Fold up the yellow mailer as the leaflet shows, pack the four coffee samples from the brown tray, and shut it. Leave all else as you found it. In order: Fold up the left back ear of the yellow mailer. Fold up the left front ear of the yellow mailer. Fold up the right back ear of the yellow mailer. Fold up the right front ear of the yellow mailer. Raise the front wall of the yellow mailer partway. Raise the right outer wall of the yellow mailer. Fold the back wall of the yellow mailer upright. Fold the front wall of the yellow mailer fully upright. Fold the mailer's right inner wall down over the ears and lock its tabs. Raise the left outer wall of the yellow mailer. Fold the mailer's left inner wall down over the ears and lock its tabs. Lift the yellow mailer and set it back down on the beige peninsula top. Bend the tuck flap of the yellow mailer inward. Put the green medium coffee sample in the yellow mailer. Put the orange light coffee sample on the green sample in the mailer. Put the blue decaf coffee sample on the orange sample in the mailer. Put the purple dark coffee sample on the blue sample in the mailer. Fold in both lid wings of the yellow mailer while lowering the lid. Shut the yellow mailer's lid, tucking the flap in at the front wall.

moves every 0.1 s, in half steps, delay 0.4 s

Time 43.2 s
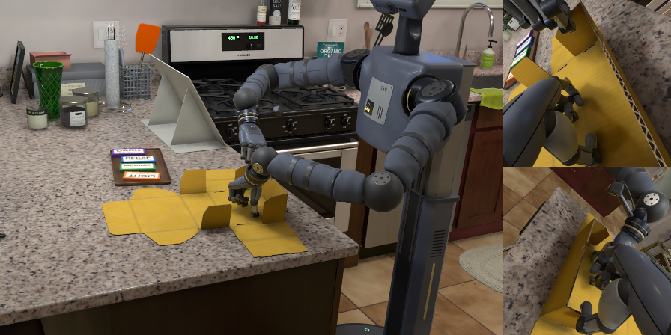C520 R511664682496599485531487406027t511518606i516577608m506543574r490540566l479539559e519618788 L508683651499600501543501410028t516483606i516423608m506456575r490460566l478461560e583636586

R450512562505504492500t504500500
R423526586506504491500 Li500502501
R414534599506504491500 Lt503501500
R416540595506504494500
R419550589 Li500502501
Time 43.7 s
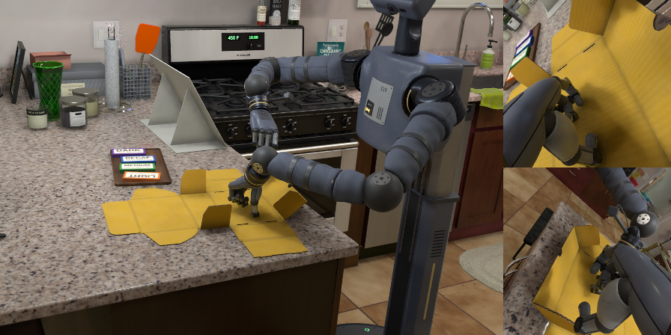C520 R518654688497599486530487406028t514517607i516577608m506543574r490540566l479539559e522612795 L508683651499600501543501410028t516483607i516423608m506456575r490460566l478461560e582636586

R420562583502500499500e513508513
R431572569
R448572548
R469566525
R487556506
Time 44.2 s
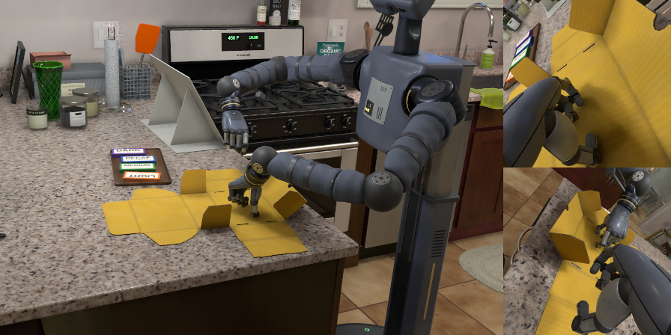C520 R498664714503599489526489404028t516517607i516577608m506543574r490540566l479539559e531614806 L508683651499600500543501410028t516483606i516423608m506456575r490460566l478461560e582636585

R498540494
R501518490
R502506489
R506506480
R506506480
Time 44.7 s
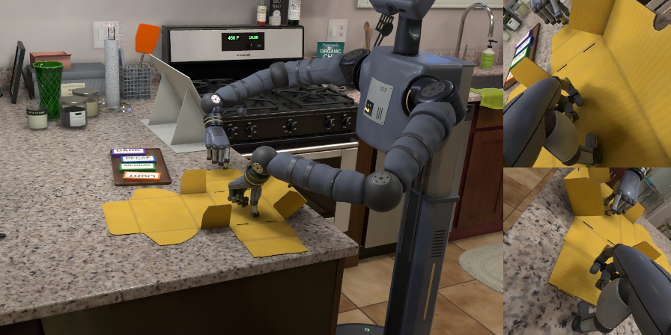C520 R486682726503599490526489404028t516517607i516577608m506543574r490540566l479539559e531619804 L508683651499600500543501410028t516483606i516423607m506456575r490460566l478461560e582636585

R501506487
hold
R502506492 Li500502501
Rt500502500
R502492492
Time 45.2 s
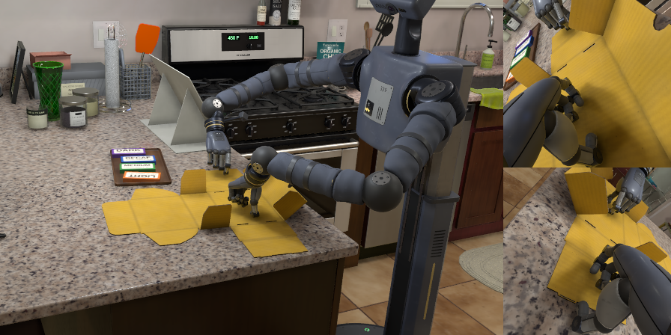C520 R487683723502600490526490404029t516516607i516577608m506543574r490540566l479539559e531620803 L508683651499600500543501410028t516483606i516423607m506456575r490460566l478461560e582636586

R502468489
R502446482t501503499e495476503
R507440471 Li500502501
R511444459t500504498
R515450450
R509474473t499505498
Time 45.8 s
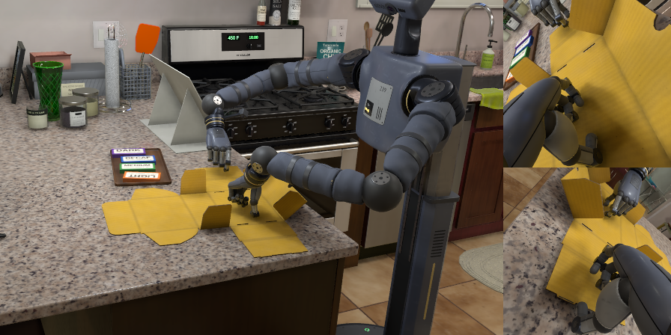C520 R487679723502599490526490404030t516515608i516577608m506543574r490540566l479539559e530619804 L508683651499600500543501410028t516483607i516423607m506456575r490460566l478461560e582636585

R490516525t499504498
R480550554
R483564547t500499500
R491562523t500498501
R497550499t500497501e498512494
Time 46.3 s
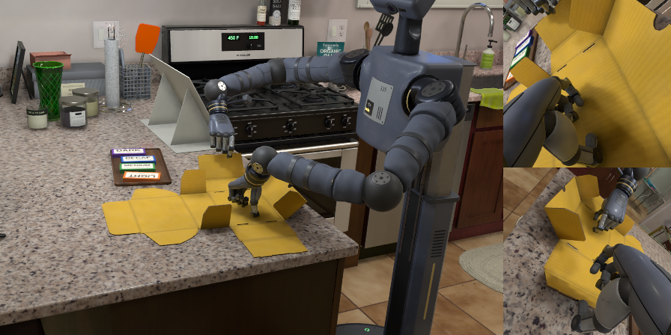C520 R489667717502599490526490404027t517519606i516577608m506543574r490540566l479539559e528615803 L508683651499600500543501410028t516483606i516424607m506456575r490460566l478461560e582636586

R502532482
R507512467
R509484463494500499500
R510448465482500495500
R506420470484500494500
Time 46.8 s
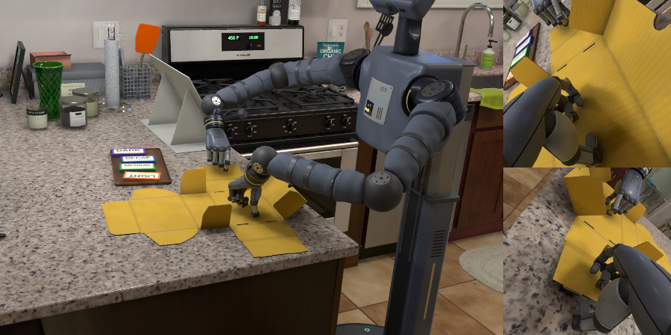C520 R487682724503599490526489404027t516518606i516577608m506543574r490540566l479539559e531619804 L508683651499600500543501410027t516483606i516424607m506456575r490460566l478461560e583636585

R509410463 Li499500502
R514412445503500501500e480468487
R519422430508500502500t499501500e471468474 Lt502501501
R523436418508500502500e464474459
R526452411508500502500
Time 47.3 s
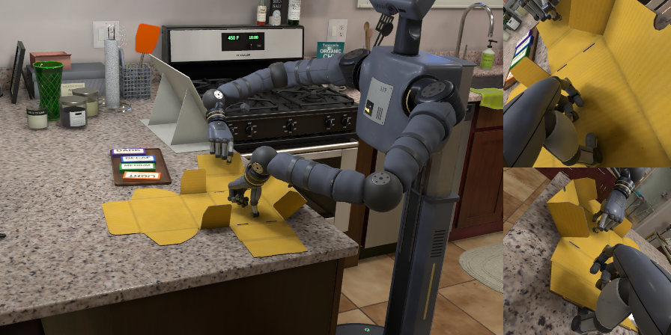C520 R489670715506598481526480405028t517517607i516577608m506543574r490540566l479539559e530618804 L508683651499600500543501410027t516483606i516424607m506456575r490460566l478461560e582636586

R525470410508500502500
R525486410506500501500 Lt501502501
R524498413500500500500 Li500499502
R524508415493500497500e478506448
R521522419485500495500t500502499 Lt500502501
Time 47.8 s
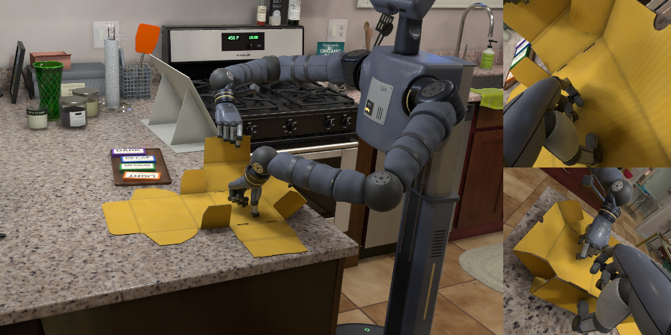C520 R496652695504599487526487404028t516517607i516577608m506543574r490540566l479539559e522611795 L508683651499600500543501410027t516483607i516424607m506456575r490460566l478461560e582636586

R519532423477500494500
R516542430473502491500t499503499
R513544439473502491500t499502499 Lt500502501
R506522470
R493484512503500501500 Lt499502501
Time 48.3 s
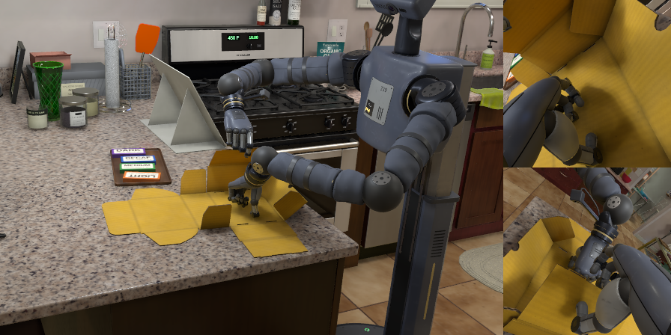C520 R503651672504598483527482405030t517516607i516577608m506545576r490540566l479539559e514612779 L508683651499600500543501410027t516482607i516424608m506456575r490460566l478461560e582636586

R482456543514500503500t500499500 Li499498502
R480448556517500503500e497448533
R457454552515500505500e496452519
R419462541512500504500t501499500 Li499498501
R398472526510500501500t501499500 Lt499502501
